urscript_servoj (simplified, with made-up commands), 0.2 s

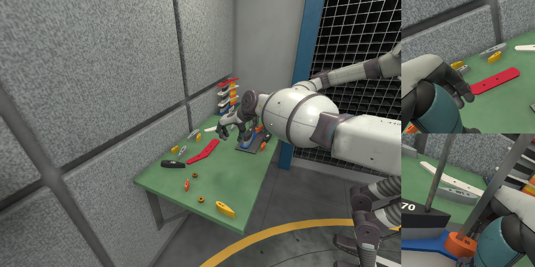R joints 87 39 -85 115 18 -88 101, 711 -76 843, 19 6 -98, 92 -37 15, 31, tips 21 32 153, 33 83 155, 9 84 154. L joints 106 71 -86 110 67 -49 50, 737 332 989, 2 -24 -97, -100 1 -2, 45, tips 21 -25 153, 33 -91 154, 9 -90 154. Torso joints 456. Base. Camera 462 1007 1422, 48 -73 -49, -85 -51 -8
right: servoj([1.5156, 0.6810, -1.4749, 2.0108, 0.3165, -1.5410, 1.7692])
right: rq_move(189)
right: set_thumb([0.021, 0.032, 0.153])
right: set_index([0.033, 0.083, 0.155])
right: set_middle([0.009, 0.084, 0.154])
left: servoj([1.8523, 1.2472, -1.5048, 1.9220, 1.1769, -0.8614, 0.8729])
left: rq_move(158)
left: set_thumb([0.021, -0.025, 0.153])
left: set_index([0.033, -0.091, 0.154])
left: set_middle([0.009, -0.090, 0.154])
set_torso([0.456])
set_base([0.000, 0.000, 0.0000])

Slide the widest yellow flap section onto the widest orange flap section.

right: servoj([1.5195, 0.6906, -1.4685, 2.0230, 0.3237, -1.5456, 1.7644])
right: set_thumb([0.021, 0.033, 0.153])
right: set_middle([0.009, 0.083, 0.154])
left: servoj([1.8524, 1.2475, -1.5048, 1.9230, 1.1762, -0.8618, 0.8737])
set_base([0.000, 0.000, 0.0001])
